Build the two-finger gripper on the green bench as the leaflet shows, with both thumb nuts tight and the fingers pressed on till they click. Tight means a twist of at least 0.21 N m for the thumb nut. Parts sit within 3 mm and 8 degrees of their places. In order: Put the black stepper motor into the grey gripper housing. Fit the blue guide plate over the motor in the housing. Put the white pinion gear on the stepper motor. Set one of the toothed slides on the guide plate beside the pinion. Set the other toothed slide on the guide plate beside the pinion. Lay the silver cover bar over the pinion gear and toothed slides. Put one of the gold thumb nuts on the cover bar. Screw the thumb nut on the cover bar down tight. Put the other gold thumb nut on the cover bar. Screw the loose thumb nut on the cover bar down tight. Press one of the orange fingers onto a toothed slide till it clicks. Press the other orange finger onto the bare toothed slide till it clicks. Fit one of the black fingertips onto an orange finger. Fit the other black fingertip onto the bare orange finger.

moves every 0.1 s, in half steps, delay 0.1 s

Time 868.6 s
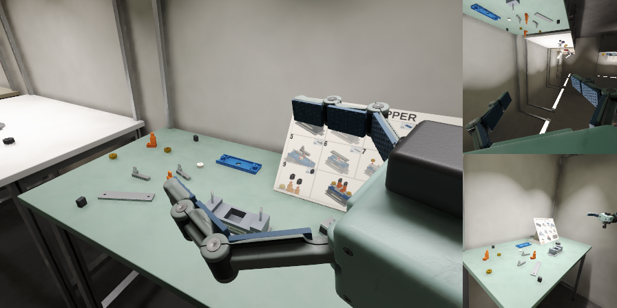C527 R504523304440507580425529441138e478468221

hold
B501502500
B504506500
B508513500
B512519500
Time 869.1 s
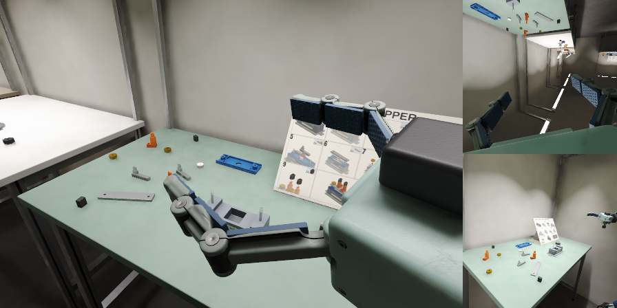C527 R503523305440507580425529441138e478468222

B516524500
B518528500
B521532500
B522534499
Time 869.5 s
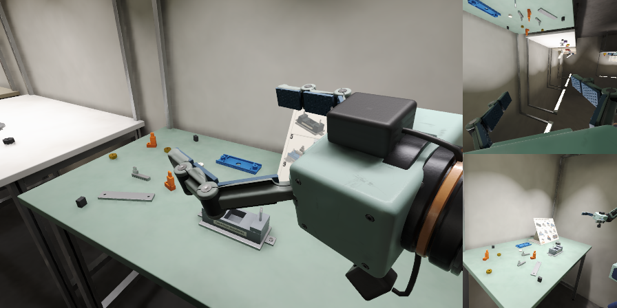C527 R501523318440507580425529441138e476468233

B522535499
B521534500
B520532500
B519530500
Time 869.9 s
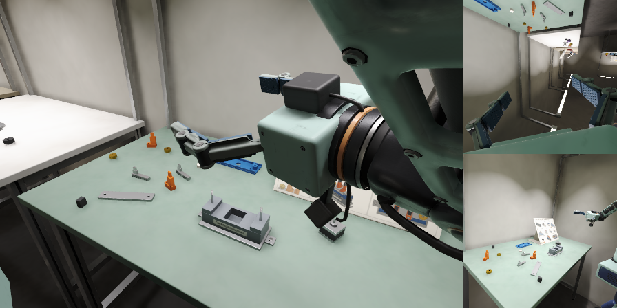C527 R498523336440507580425529441138e473468251

B517526500
B514521500
B510516500
B506510500
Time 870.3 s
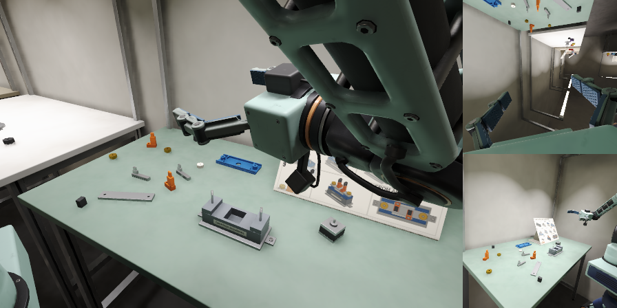C527 R496523349440507580425529441138e471468265

hold
hold
hold
hold
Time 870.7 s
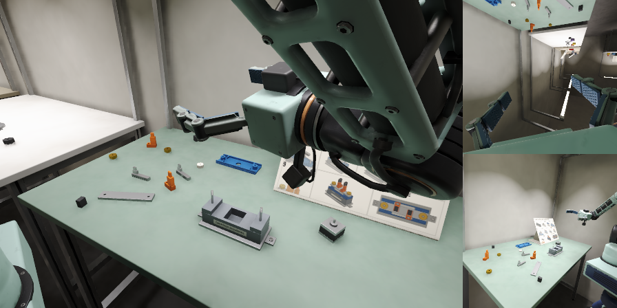C527 R496523350440507580425529441138e470468268

hold
hold
R500498500
R500488500e500488500
R500472500e500472500
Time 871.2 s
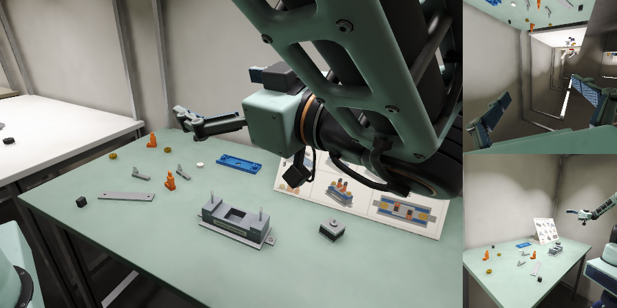C527 R495523351440507580425529441138e470468267

R500458500e499460501
R500450500e496456502
R500454500e497458500
R500462500e500460500
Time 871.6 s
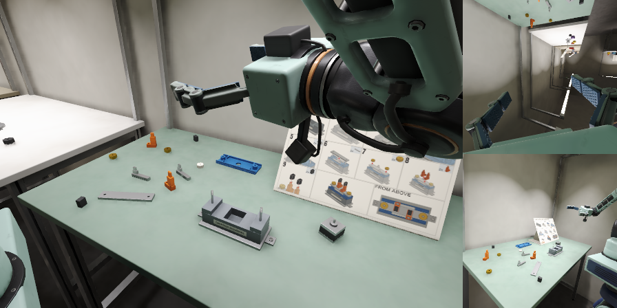C527 R495512351440507580425529441138e469458268

R500474500e507466498
hold
hold
R500500500
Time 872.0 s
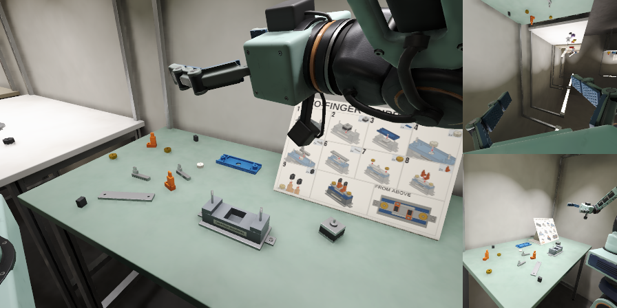C527 R495509351440507580425529441138e470454268

hold
hold
R511508500493494496500
R521520501486488489488
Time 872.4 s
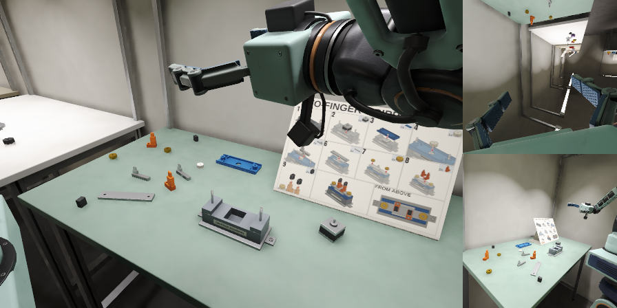C527 R496509350440508579425529440138e470454268

R528528502478484485500
R534532502476482482479
R537534502474480478500
R537536502475480476489
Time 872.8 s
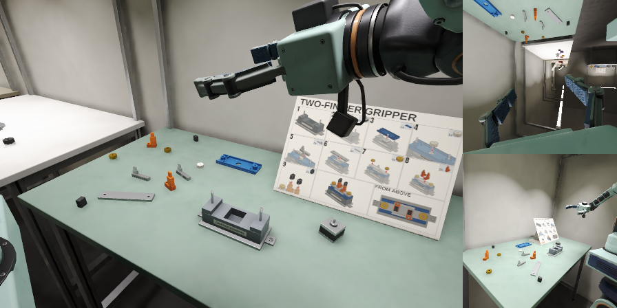C527 R502515351432527568437526427116e476457272

R534534502478480476500
R535534501480480475486
R537534502481480474500
R537534502482480472485
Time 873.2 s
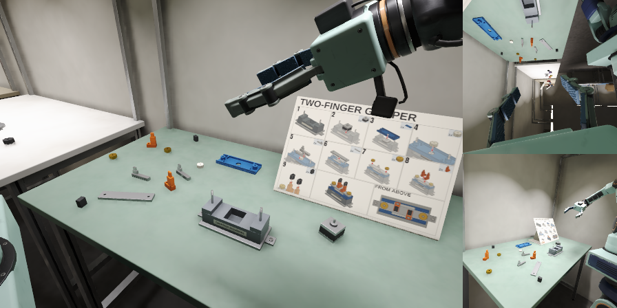C527 R511523351430550551454523414097e483461280

R537534502481480471500
R535534501484480471485
R537534502485480469500
R538534501487480471486
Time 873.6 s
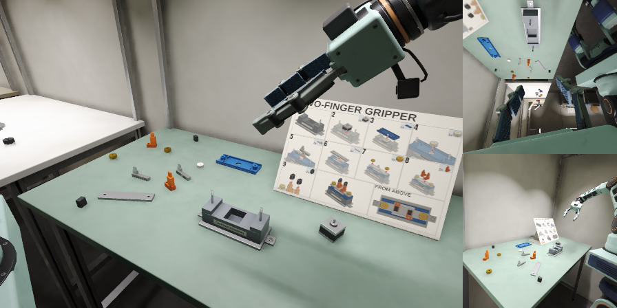C527 R519530351436570532473520406077e486464288

R538534501488480469500
R538534501489480468491
R537532502491480466500
R538532503494480466500
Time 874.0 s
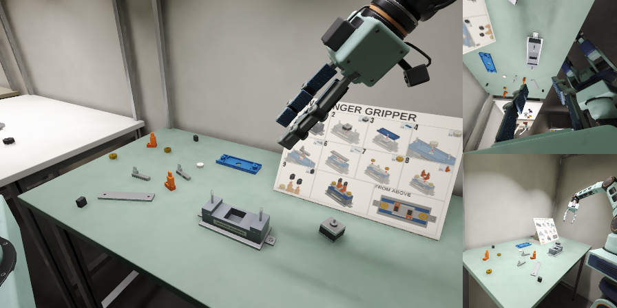C527 R528539352453587515495514401062e486464296

R537532502495480468500
R538534501495480468500
R540532502496480466500
R540532502499480466500e483482498
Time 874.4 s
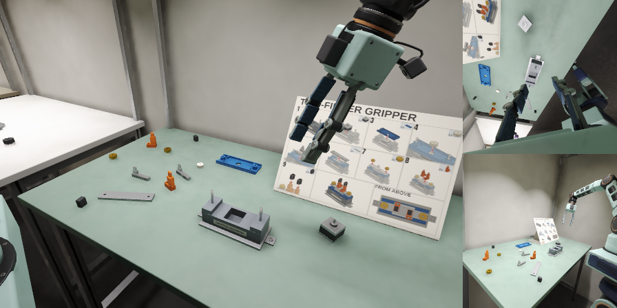C527 R535545352471595507511511401062e485462299

R538532503502480466500e483482492
R538532503502480466500
R538532503502480466500
R537532502506480467500
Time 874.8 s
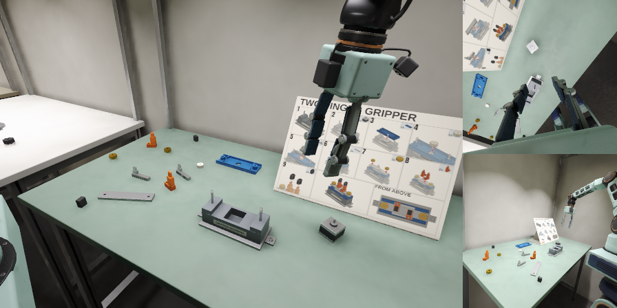C527 R544552353494600505528507404062e481459298

R537534502509480467500
R538532503509480467500
R537532505509480467500
R537532505511480469500
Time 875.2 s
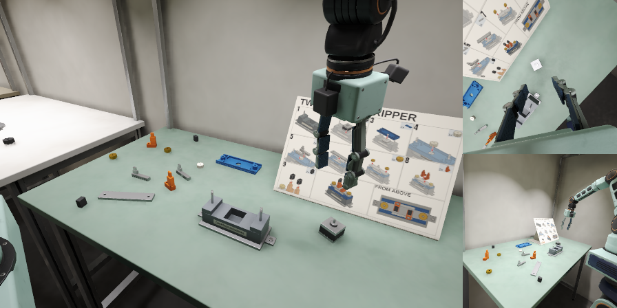C527 R552560354517598512544503410062e478455296

R537532505512480470500
R533530504514482474500
R524526504510486481500
R514518503505492489500
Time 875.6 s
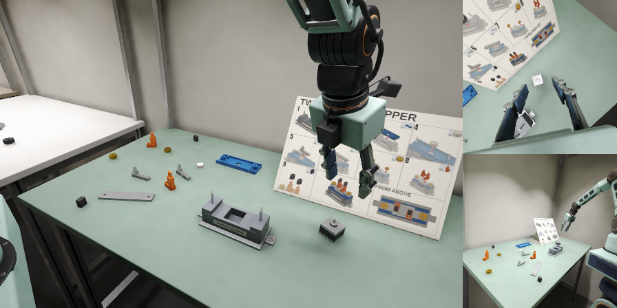C527 R560566355534591524557500418062e477455293

R506510503
R503502500501500499500
hold
hold
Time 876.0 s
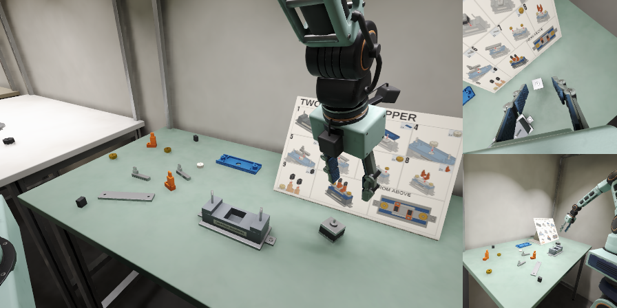C527 R561568355537589527559500419062e478456292

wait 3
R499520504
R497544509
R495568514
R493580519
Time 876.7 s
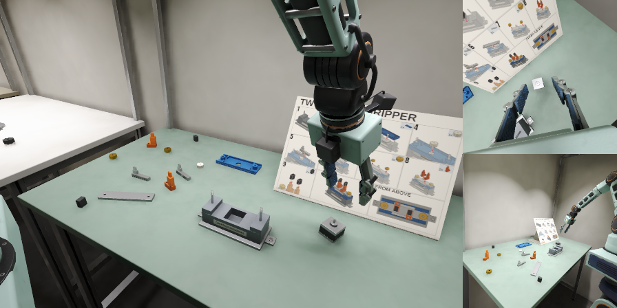C527 R561575357537589527559500419062e482459296

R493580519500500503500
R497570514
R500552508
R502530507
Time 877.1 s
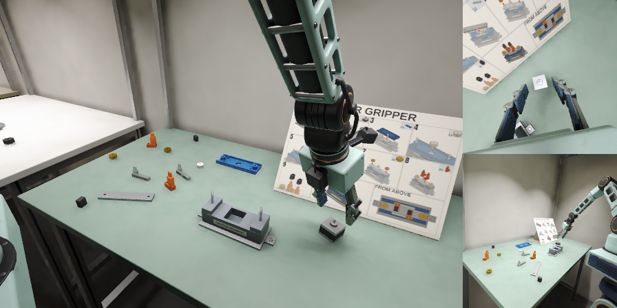C527 R560590360535590527559501419062e487465302

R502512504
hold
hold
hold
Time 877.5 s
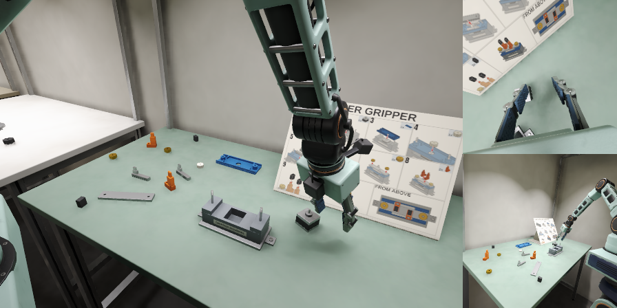C527 R560594361536590527559501419062e489467304

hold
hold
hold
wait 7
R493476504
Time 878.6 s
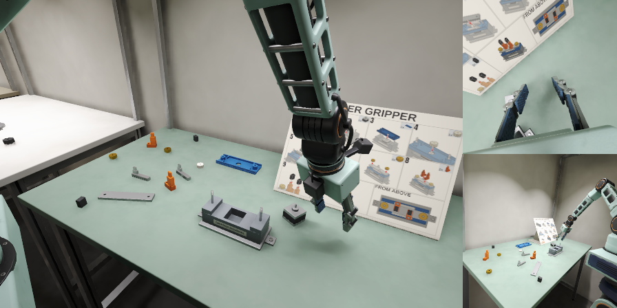C527 R560594361536590527559501419062e488467304

R482458510500502500500
R451464528
R425486544500502500500
R418506551500504500500
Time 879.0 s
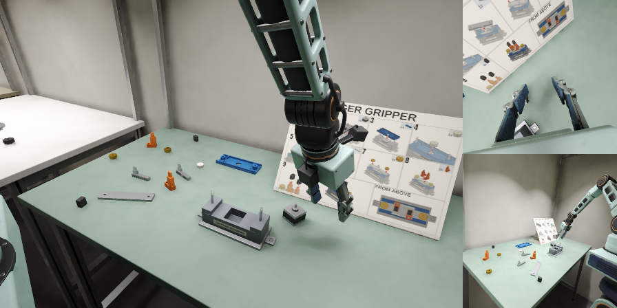C527 R555588364536589526558501419062e483462306

R426520545
R453526532499502501500
R479522519
R492512509
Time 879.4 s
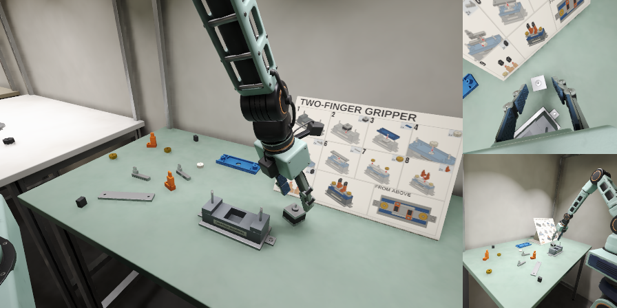C527 R540591373537589526556501417062e474458321

R497504503
hold
hold
hold
hold
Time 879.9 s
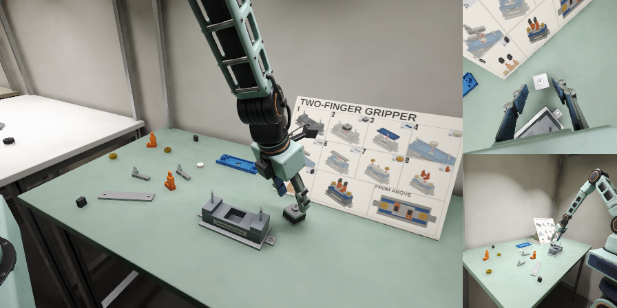C527 R539592374536590525556501417062e473459323

hold
R507516504
R513530507
R517536508
R517534508
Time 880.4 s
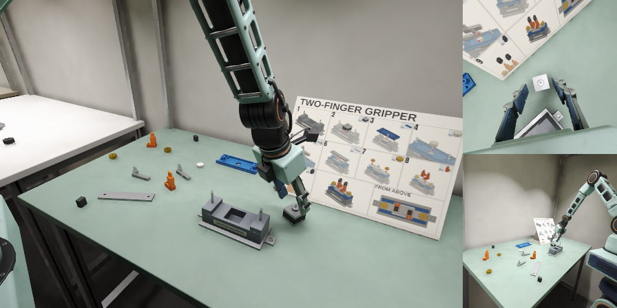C527 R540596375536590525556501417062e475462325

R510526507
R506514506
R501506501
hold
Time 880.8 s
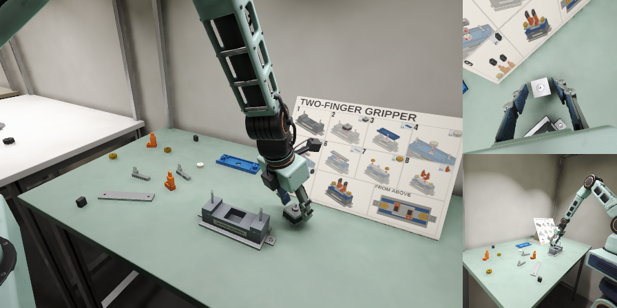C527 R543601377536590525556501417062e479466328

hold
R500500500500500500468
hold
hold
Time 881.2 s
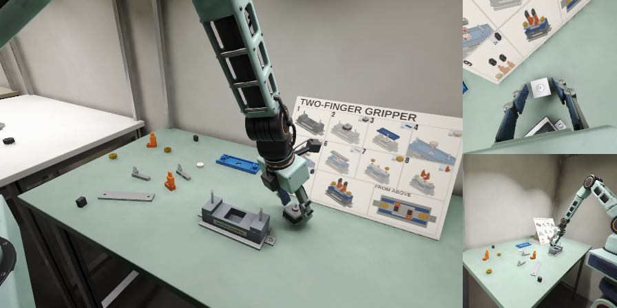C527 R543602377536590525556501417059e479466328

hold
hold
hold
hold
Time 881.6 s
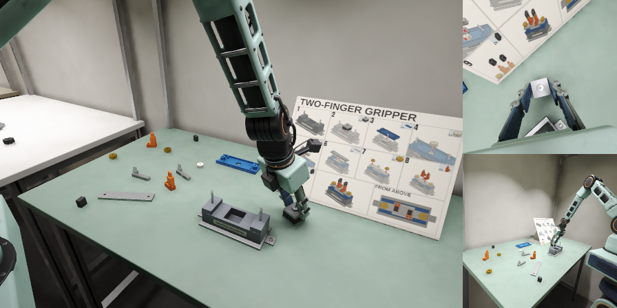C527 R543602377536590525556501417041e479466328

hold
R500482500499498499500
R496462502499494499500
R479440510500486500500
R459432516501478501500e490460435
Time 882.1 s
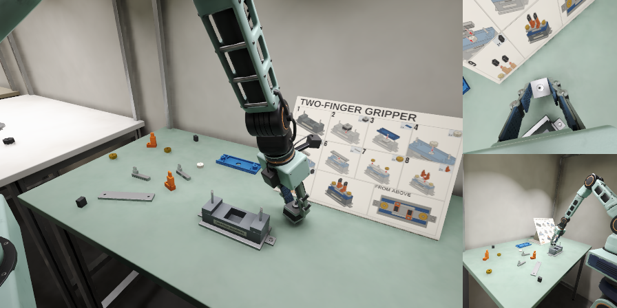C527 R543598377536590525558500418041e477464326

R435448527500474500500e482464455
R414474529500474500500e471472484
R403492515500474500500e465472494
R402494492500472500500e467470482
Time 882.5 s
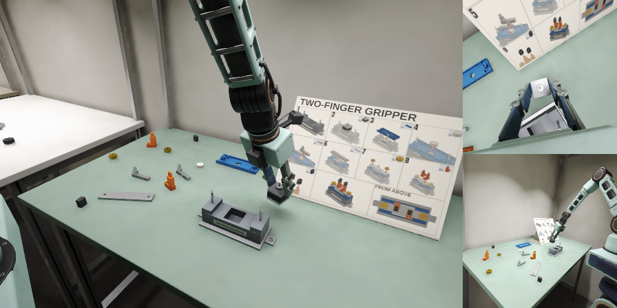C527 R529588381531590531571500430041e472456318

R413494464500474503500e475472462
R427496446500476503500e485476447
R441502443500478500500
R457506453500482500500
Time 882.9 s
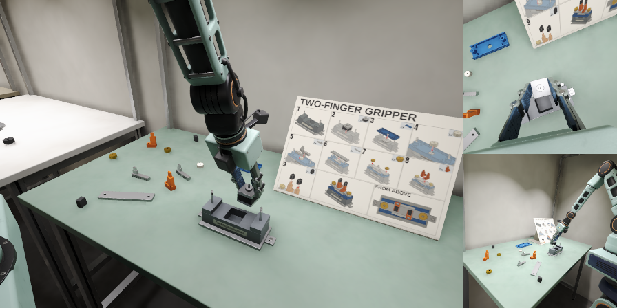C527 R510587375524590537583500445041e465449312

R473512471499488501500
R488514483
R494510494
hold
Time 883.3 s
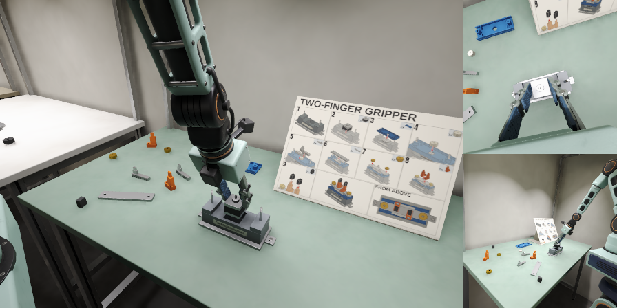C527 R504589368521590539588500453041e465448307

R501498499500500500500
R501498499
hold
hold
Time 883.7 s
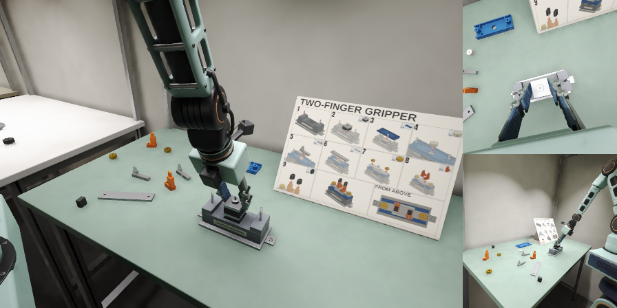C527 R504589368521590539588500453041e466448307

hold
hold
hold
R500506500
R501512501e502506518
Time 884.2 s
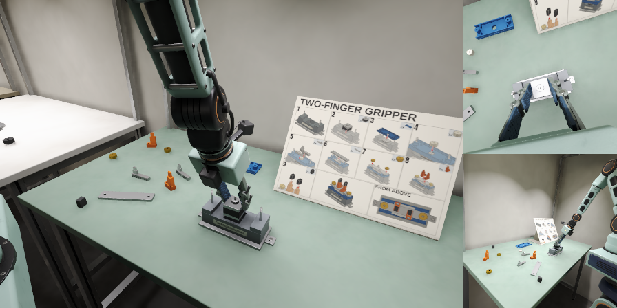C527 R504589368521590539588500453041e466448307

R501514501e503508523
R499514501e502508521
R499520499e505510524
R499524499500500500500e508514527
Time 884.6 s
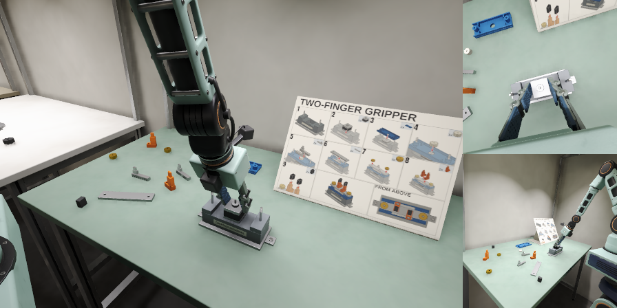C527 R504592368521590539588500453041e466450312

R499520499e506512525
R499514499e503508517
Re500504508
hold
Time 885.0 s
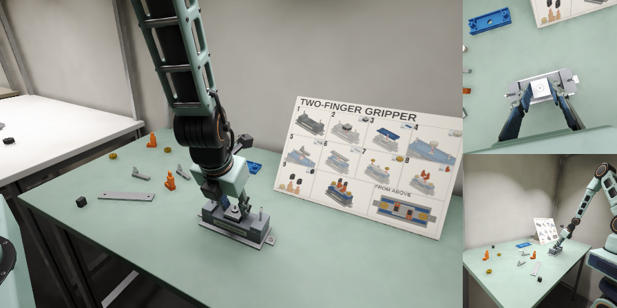C527 R504597368521590539588500453041e468452317

R500500497
hold
R500500497500500500510
hold
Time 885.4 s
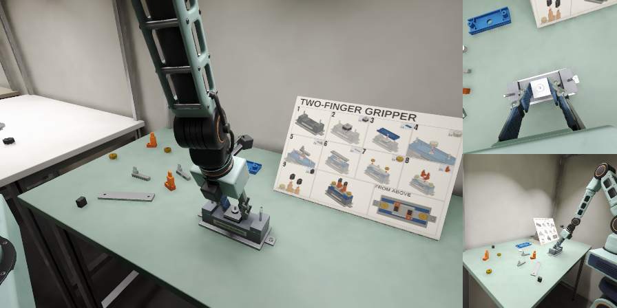C527 R504597368521590539588500453042e468452317

hold
hold
hold
hold
R500486500
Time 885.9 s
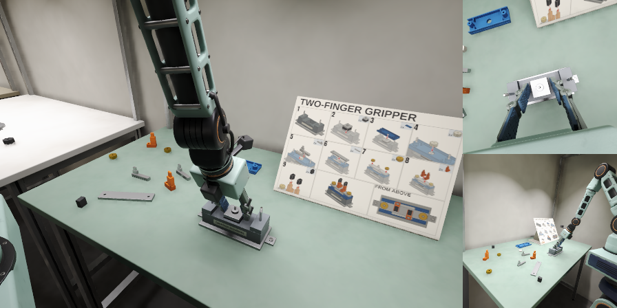C527 R504597368521590539588500453052e468452317

R499472501
R499470501
R500478500
R500488500
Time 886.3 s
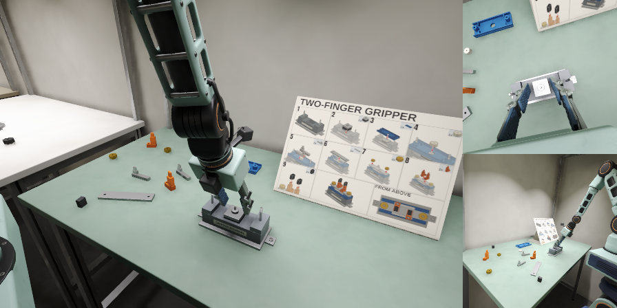C527 R504592368521590539588500453052e466450312

R500496500
hold
hold
B504501500
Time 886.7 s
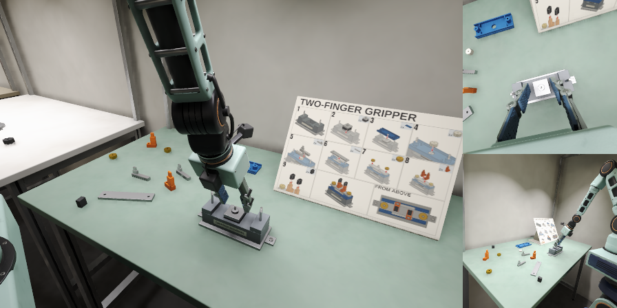C527 R504591368521590539588500453052e466449310

B514505500
B523508500
B524509500
B514505500
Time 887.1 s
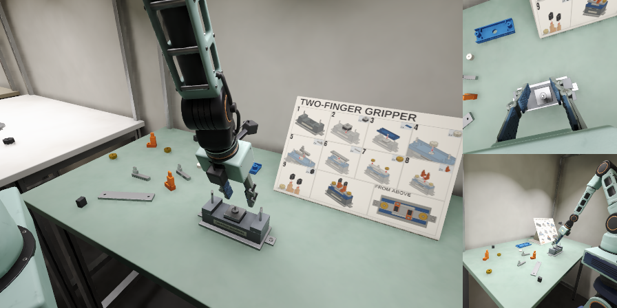C527 R507591374521590539588500453052e468449315

hold
hold
hold
hold
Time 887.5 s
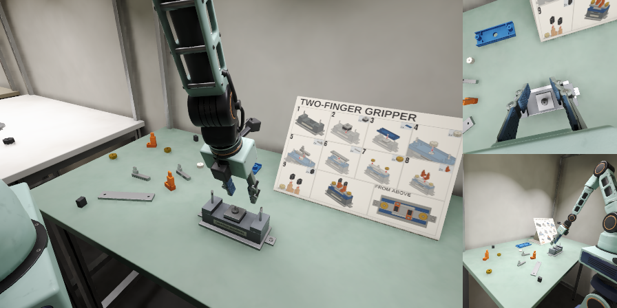C527 R508591376521590539588500453052e470449319

hold
R500502514499510501500
R501502528494520503506
R500504544493526504500
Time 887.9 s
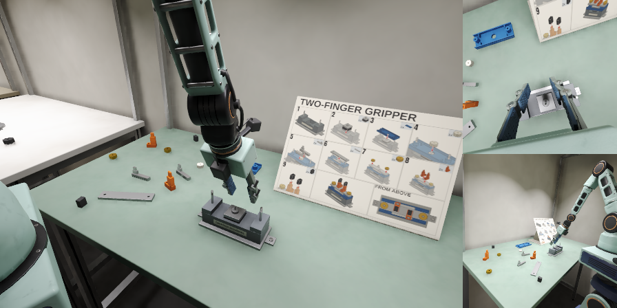C527 R508591378522590537586500449052e469449321

R501504551492532506510
R503504555492536506500
R500502555492536506505
R500502555494534506500
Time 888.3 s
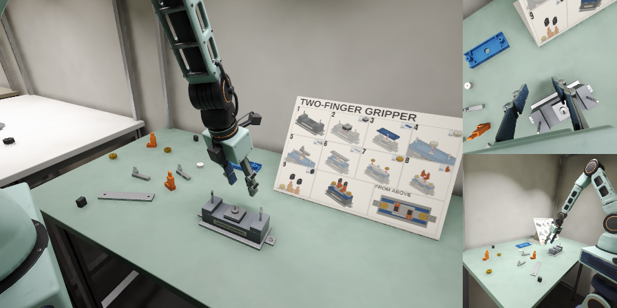C527 R508592389525593526571501429064e463451335

R501504554494534506504
R501504554493536507500
R500504555495536509505
R501504554496534510500
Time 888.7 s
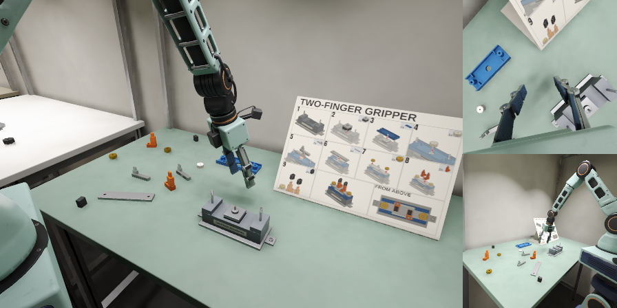C527 R508593401525596514549500413073e458456347

R501504554497534509500
R500506555497536509500
R498506557497534509500
R501506554499534510500
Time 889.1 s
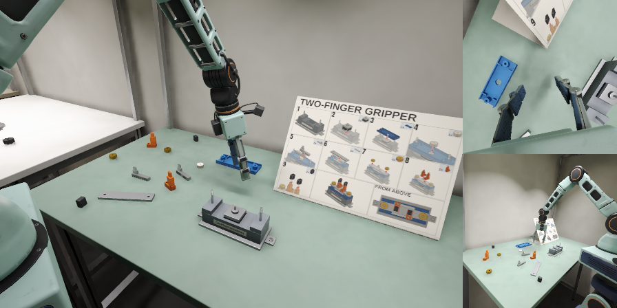C527 R508594413520598505524500403076e458463357

R501506554500534508503
R500506555500534508500
R498506557502536510500
R501506554502534510500
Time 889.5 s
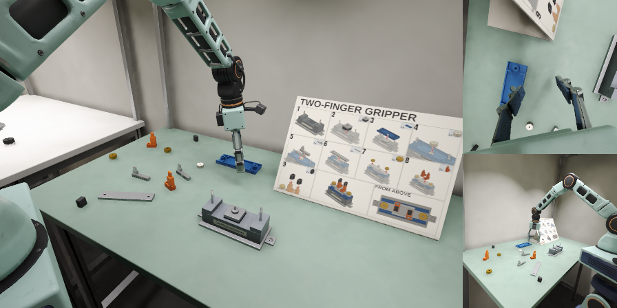C527 R508595426513599500498500400079e460473365

R501506554503534508500
R500508555503536508500
R500510555504534510500
R501512554504534510500
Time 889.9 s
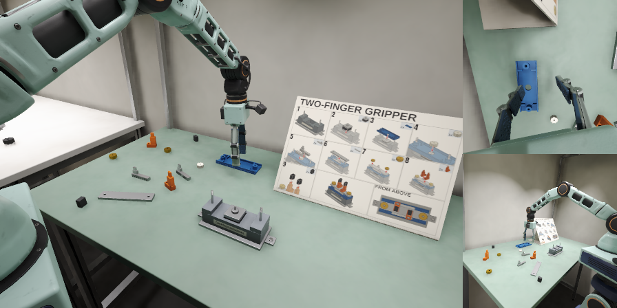C527 R508597437506600498471500404079e462485372

R501512548506530508500
R499512535504520504500
R499510521503512503500
R499506510
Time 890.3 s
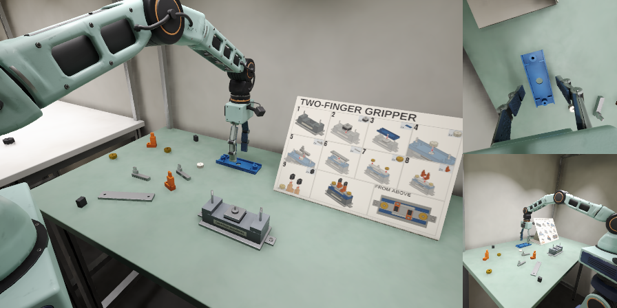C527 R508599446500600500453500412079e465497376

R502502504
hold
hold
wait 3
R500512497
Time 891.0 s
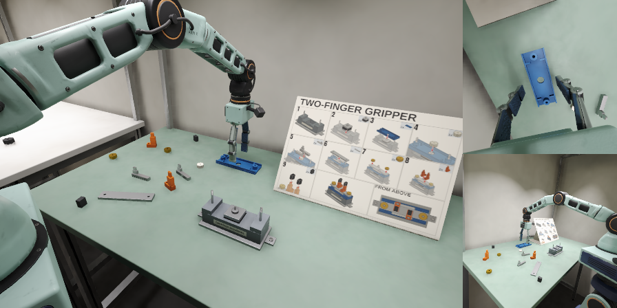C527 R508600447500600501452501412079e465499377

R500526494
R500532494
R501528499
R501520499501500499500
